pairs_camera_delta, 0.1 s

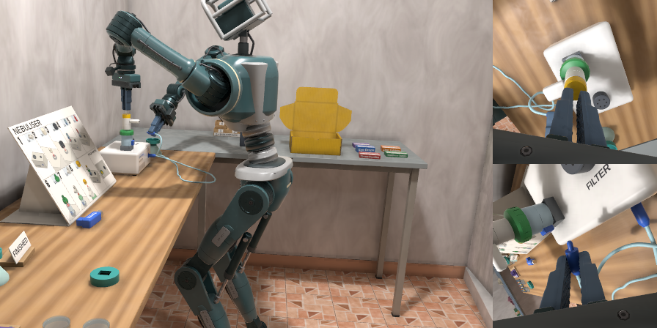R -360 -124 1908, -36 81 -46, 28 56 78, 12. L -439 -210 1814, -5 97 26, -76 -20 62, 7. Base. Camera 522, 4 -97 -25

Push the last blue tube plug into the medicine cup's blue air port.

R: position x=+0 y=+12 z=-25 rotation rx=-2.4 ry=-10.4 rz=-1.6 grip=-12 | L: position x=+0 y=+0 z=+0 grip=+2 | base forward=+0 left=+0 turn_left=+0.0
